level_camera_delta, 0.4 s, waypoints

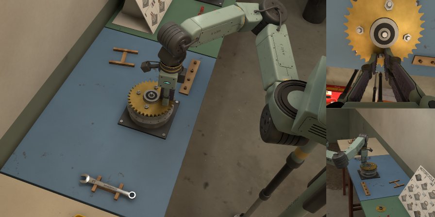R 75 798 664, 1 100 0, 19 -1 98, 15. Base. Camera 903, 6 79 61, 100 -8 0

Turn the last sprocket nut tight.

R501500499500522500492 B500500500
